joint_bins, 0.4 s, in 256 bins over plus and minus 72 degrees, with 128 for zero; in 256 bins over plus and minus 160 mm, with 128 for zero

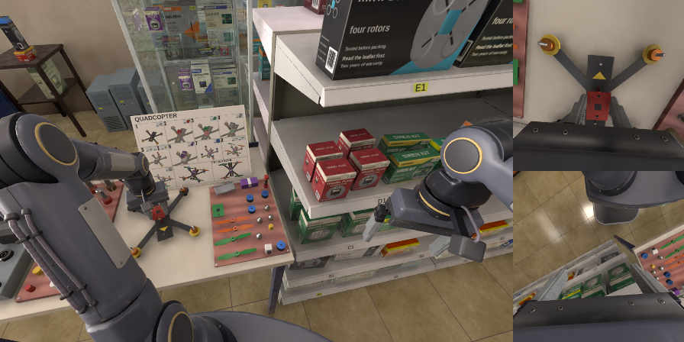R joints -18 -7 3 108 -18 87 23, 307 -204 305, 0 0 -100, 0 100 0, 110. L joints 21 23 -14 103 -16 44 14, 385 437 66, 0 0 -100, -60 80 0, 39. Torso joints 542. Base. Camera 51 19 701, 68 16 -72, 23 -97 0

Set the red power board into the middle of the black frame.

128 128 128 128 128 128 128 255 128 129 128 128 128 127 128 68 128 128 128 128
